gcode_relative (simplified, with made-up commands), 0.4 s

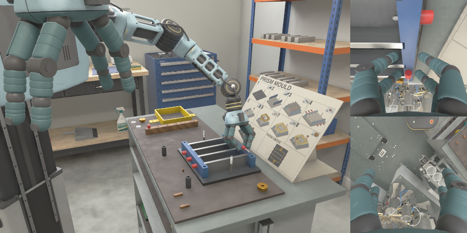R 428 -195 455, 0 0 -100, 0 100 0, 112, tips 19 -66 131, 19 66 131, -19 66 131, -19 -66 131. L 459 487 64, 30 -29 -91, 70 72 0, 33, tips 18 24 131, 19 -25 131, -19 -20 130, -19 20 130. Base. Camera 658 -402 539, -44 82 -37, 89 46 -3

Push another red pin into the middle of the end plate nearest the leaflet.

T2 G91 G1 X0.2 Y-1.0 Z2.5 A6.9 B7.4 C0.4 S32.7
T2 M100 (middle) 0.0 -1.0 0.2
